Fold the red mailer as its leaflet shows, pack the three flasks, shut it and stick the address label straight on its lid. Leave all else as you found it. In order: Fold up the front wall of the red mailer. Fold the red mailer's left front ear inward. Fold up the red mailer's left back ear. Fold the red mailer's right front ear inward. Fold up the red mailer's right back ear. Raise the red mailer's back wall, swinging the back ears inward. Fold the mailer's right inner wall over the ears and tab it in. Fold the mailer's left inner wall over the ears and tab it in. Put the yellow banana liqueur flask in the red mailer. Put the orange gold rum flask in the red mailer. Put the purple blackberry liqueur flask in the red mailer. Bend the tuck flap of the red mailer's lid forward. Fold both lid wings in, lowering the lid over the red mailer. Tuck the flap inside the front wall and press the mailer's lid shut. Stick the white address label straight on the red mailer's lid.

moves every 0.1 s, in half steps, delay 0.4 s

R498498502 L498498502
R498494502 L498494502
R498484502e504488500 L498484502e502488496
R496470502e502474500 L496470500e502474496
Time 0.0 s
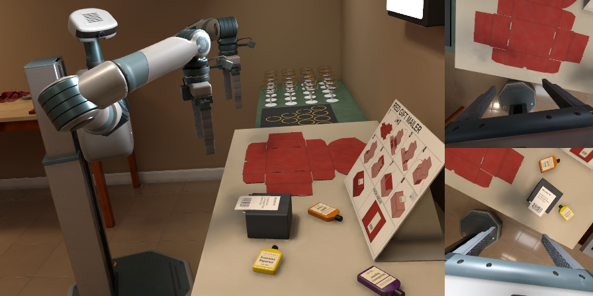C521 R480599521500600500522500402128e415549470 L502602630500600500522500403128e473544709

R496454502e502458500 L496454500e502458498
R496442502e502448500 L496442502e500448496
R498432500e502442502 L496432502e500442496
R498436500e504442502 L498436502e500444496
R498440502e504444500 L498440502e502446496
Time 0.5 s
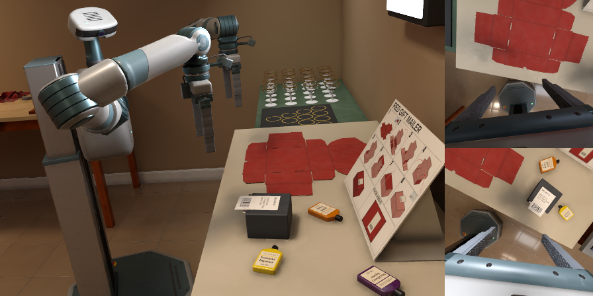C521 R480596521500600500522500402128e414545470 L503599630500600500522500403128e473541709

R496440502e504444500 L498442502e502446496
R498440502e504444500 L498442502e502446496
R496440502e502446500 L496442502e502446496
R496444502e502446500 L496444502e502446496
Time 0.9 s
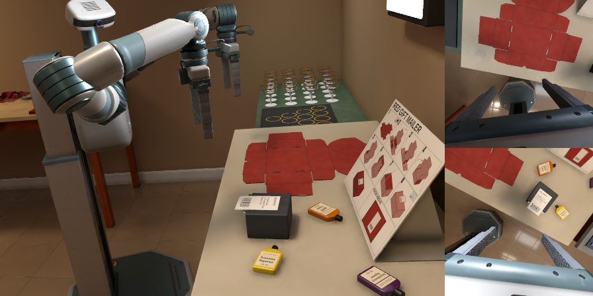C521 R480586521500600500522500402128e414536470 L502588630500600500522500402128e473531709

R496442502e502446500 L496442500e502446496
R498446500e504448500 L498446500e502448496
R498444500e504448500 L498444500e502448496
R498444502e504448500 L498446502e502448498
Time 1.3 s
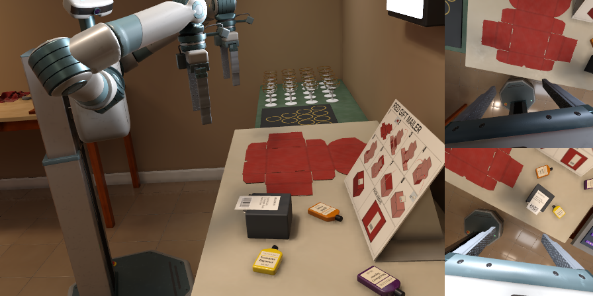C521 R480577521500600500522500402128e414526470 L502579630500600500522500402128e473522709

R498446502e504448500 L496446502e502448498
R496454502e504452498 L496454502e504452500
R496468502e504466498 L496468502e504466500
hold
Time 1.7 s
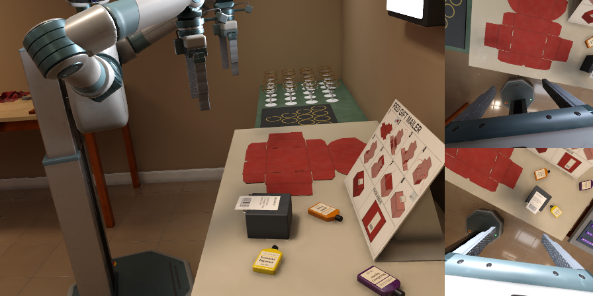C521 R480568520500600500522500402128e414517470 L502570629500600500522500402128e473513709

hold
hold
hold
hold
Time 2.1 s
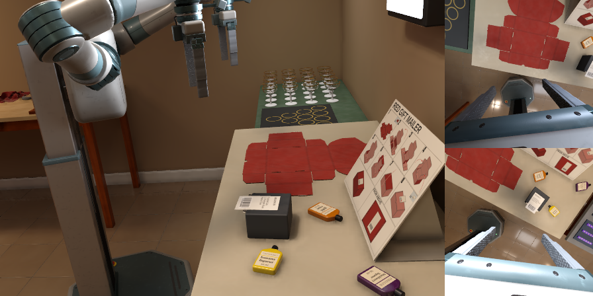C521 R480561521500600500522500402128e414511470 L502563630500600500522500403128e473506709

hold
B505495496
B514486487
B525475476
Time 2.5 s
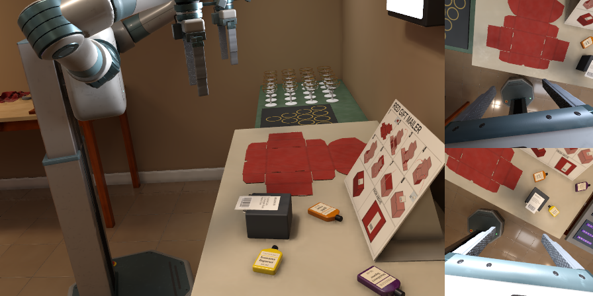C521 R480561521500600500522500402128e414510470 L502563630500600500522500403128e473506709

B534466468
B538461465
B538461465
B533466468
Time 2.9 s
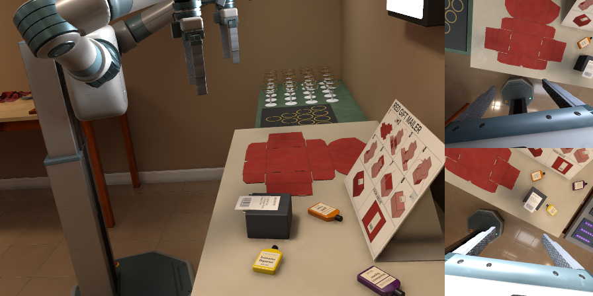C521 R482560514500600500518499402128e415511464 L508563622500600499518499402128e483506701

B525475475
B514486486
hold
hold
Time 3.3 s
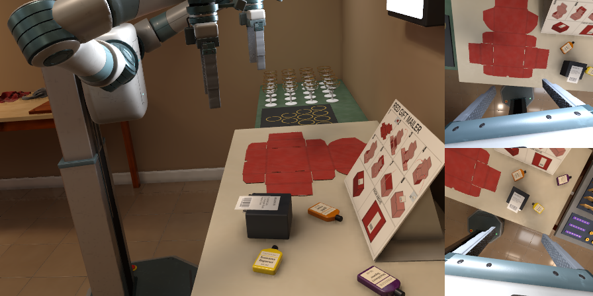C521 R491562488499600501508501400128e417511448 L528564592499600501508501400128e509506676

hold
L502500498
hold
hold
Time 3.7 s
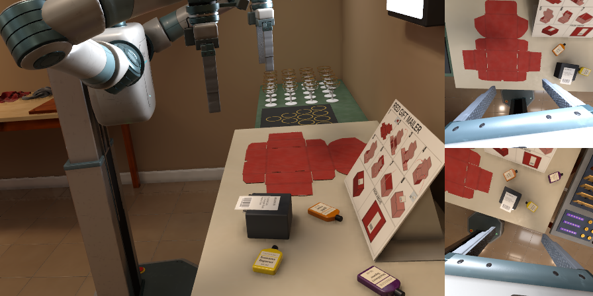C521 R490560484500600500506500400128e417510444 L530563588500600500506500400128e514505671

hold
hold
hold
hold
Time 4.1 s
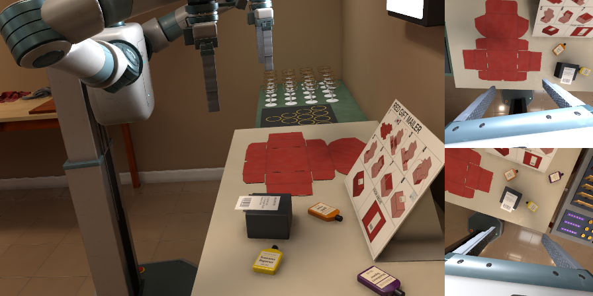C521 R491561483500600500506500400128e417511444 L531563587500600500506500400128e515506670

hold
hold
hold
L494498500498498500500
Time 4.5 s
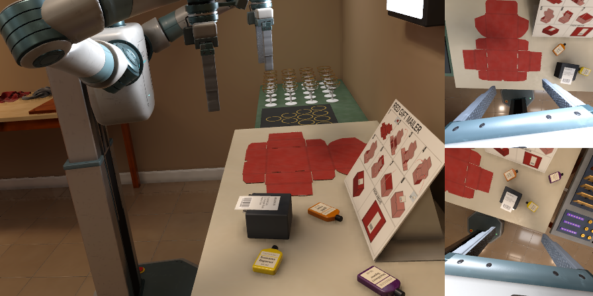C521 R490560484500600500506500400128e417510444 L530563587500600500506500400128e515506670

L488500496496496504500
L482502488492494506500e502506502
L474504481488490510500e502506504
L465506473484484514500e502506508
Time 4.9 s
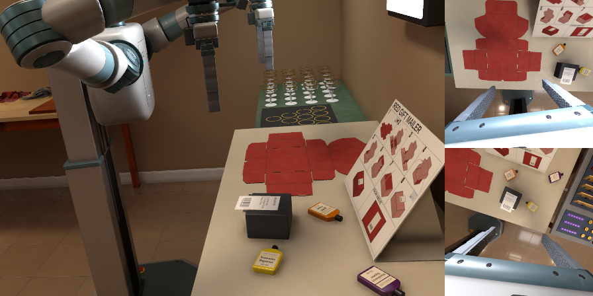C521 R491561483500600500506500400128e417510444 L530563587500600500506500400128e515506670

L457506467480480518500e504512510
L449504461479476525500e504514512
L441500455475472529500e504516514
L433494448473466535500e504516516
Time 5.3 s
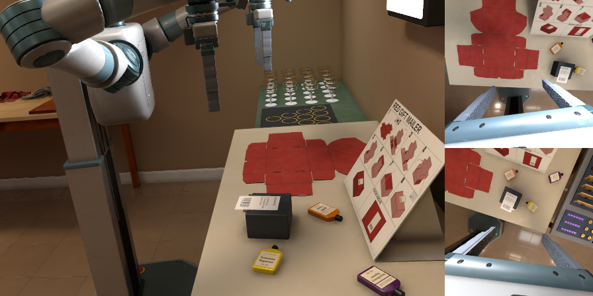C521 R491561483500600500506500400128e417510444 L527564584495600494511495401128e515506671

L427488442473462541500e504518518
L425478438471456549500e506522520
L422468436471452555500e507524524
L424456434473448561500e507528526
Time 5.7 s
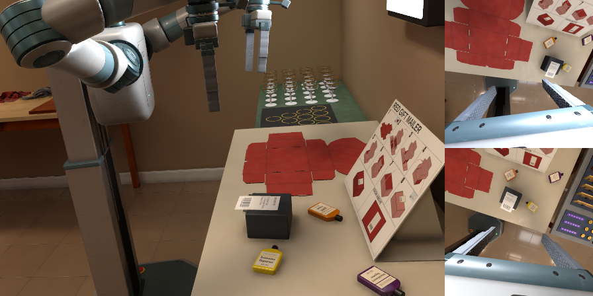C521 R491561483500600500506500400128e417511444 L518565576482596480528485405128e515508674

L426446434476444569500e505528528
L434434434478440577500e505530530
L446420435480436584500e505532532
L461410437482432592500e505534534
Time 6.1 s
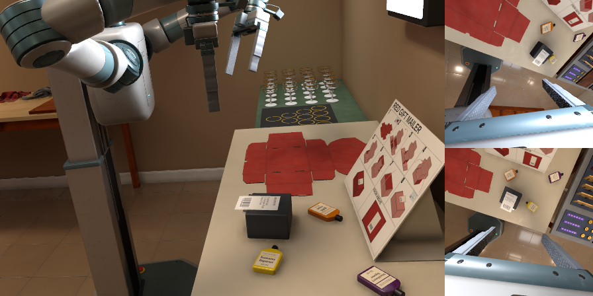C521 R491561483500600500505500400128e417510444 L506560565464583458557484419128e516511678

L479406442486430600500e505538534
L501404448490430606500e503536536
L523406455493430614500e503540536
L545414465497430620500e501538536
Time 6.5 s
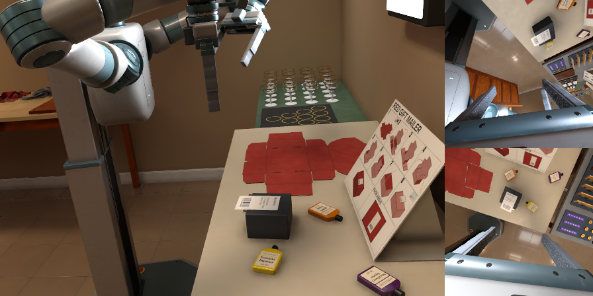C521 R490561483500600500506500400128e417510444 L496549554451557434584509446128e516515683

L567428474499432624500e501540538
L588446488501432628500
L604468500503432632500
L618496511503432634500
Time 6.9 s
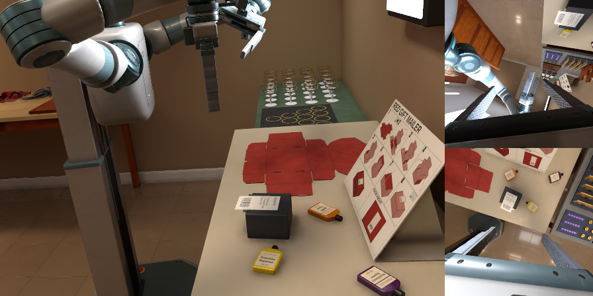C521 R491561483500600500506500400128e417510444 L499534546457524413576561479128e516520689

L623524523505434636500
L625556537505434636500
L619584551507432634500
L608612567509432632500e491532538
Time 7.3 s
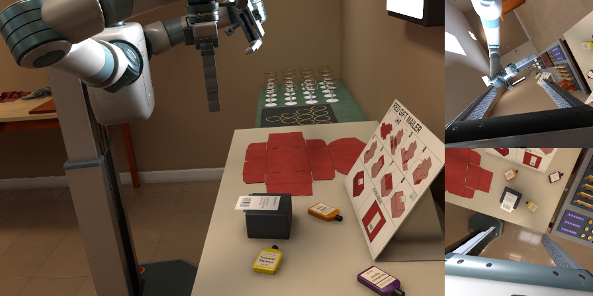C521 R491561483500600500506500400128e417510444 L515527544485503401517599500128e516525696

L590634580511430630500e491528534
L570652592511430626500e489524536
L546662603513428620500
L523670615517428612500
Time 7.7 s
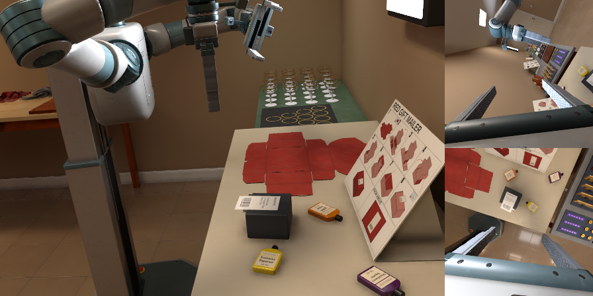C521 R491561483500600500506500400128e417511444 L535539551520509402443582496128e515532702

L497672622518428606500
L475668631522430600500
L455660633524432591500
L439646635528434583500
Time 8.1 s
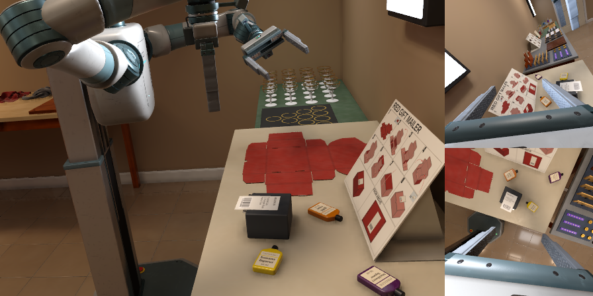C521 R491561483500600500506500400128e417511444 L545565567541537417409528468128e513537708

L425632636530436577500
L415616634534440569500
L411600630533444561500
L409582624533450553500e490512516
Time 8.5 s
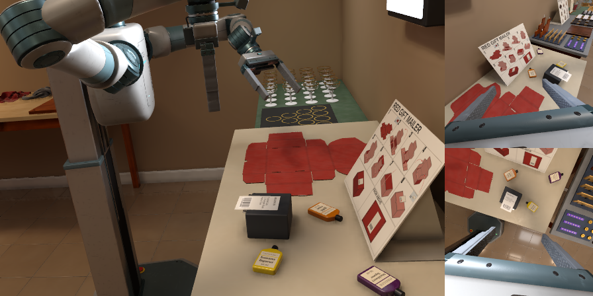C521 R491561483500600500506500400128e417511444 L540592588540569440426487435128e511542714

L411566616533454547500e492516514
L415552608533460541500e494514512
L420540596531466535500e494514510
L428530586529470529500e496510506
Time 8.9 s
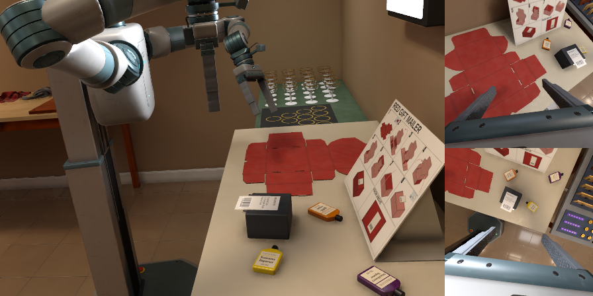C521 R491561483500600500506500400128e417511444 L526610610526590466459479412128e509544717

L438520573525474525500e496506504
L447514563522480519500e496508508
L459508549518484516500
L469504537512490510500
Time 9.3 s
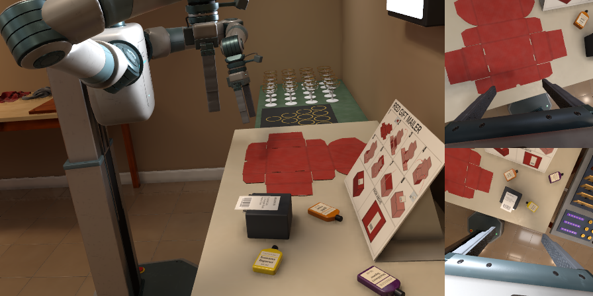C521 R491561483500600500506500400128e417511444 L513618626510599487483489402128e507547720

L479504523508494506500
L488500512
L494500506502498502500
hold
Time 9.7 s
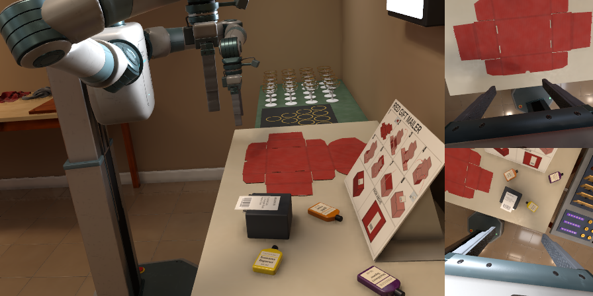C521 R490561483500600500505500400128e417510444 L505620635502600498494498400128e506547721

hold
hold
hold
hold
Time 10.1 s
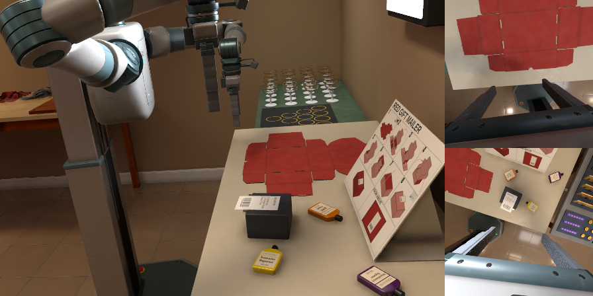C521 R491561483500600500506500400128e417510444 L504620637500600500495500400128e506547721

L496496502
hold
hold
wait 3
R498500508502502500500
